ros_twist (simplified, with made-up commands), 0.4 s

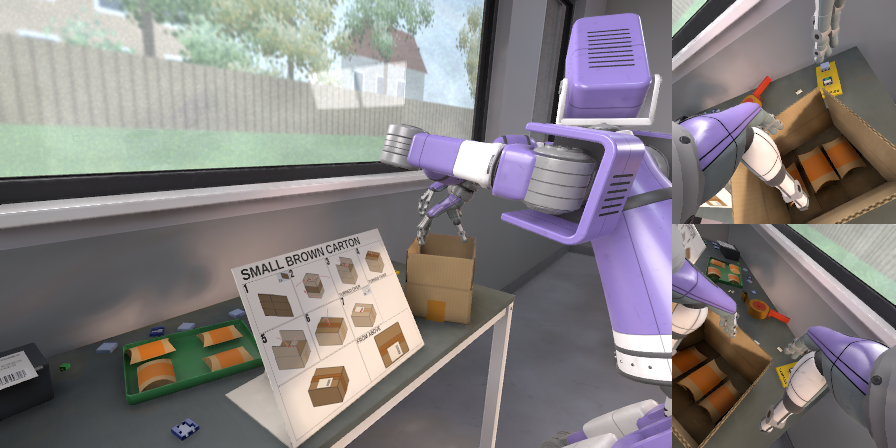R 567 -108 251, -7 5 -100, 61 79 0, 96, tips 15 -12 123, 21 106 124, 4 106 126, -13 107 121. L 460 -4 199, -11 -9 -99, -80 -59 15, 96, tips 16 13 123, 21 -106 124, 4 -107 125, -13 -107 122. Base. Camera -258 836 477, 82 -53 -22, -54 -84 2

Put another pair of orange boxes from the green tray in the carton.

right_twist: {linear: {x: -0.048, y: 0.037, z: 0.002}, angular: {x: -0.03, y: -0.05, z: 0.02}}
right_gripper: {position: 0.096}
right_thumb: {thumb_x: 0.000, thumb_y: 0.000, thumb_z: 0.000}
right_index: {index_x: 0.000, index_y: 0.000, index_z: 0.000}
right_middle: {middle_x: 0.000, middle_y: 0.000, middle_z: 0.000}
right_ring: {ring_x: 0.000, ring_y: 0.000, ring_z: 0.000}
left_twist: {linear: {x: 0.069, y: 0.107, z: 0.082}, angular: {x: 0.01, y: -0.11, z: -0.95}}
left_gripper: {position: 0.096}
left_thumb: {thumb_x: -0.003, thumb_y: 0.002, thumb_z: 0.000}
left_index: {index_x: 0.000, index_y: 0.000, index_z: 0.000}
left_middle: {middle_x: 0.000, middle_y: 0.000, middle_z: 0.000}
left_ring: {ring_x: 0.000, ring_y: 0.000, ring_z: 0.000}
cmd_vel: {linear: {x: 0.000, y: 0.000}, angular: {z: 0.000}}
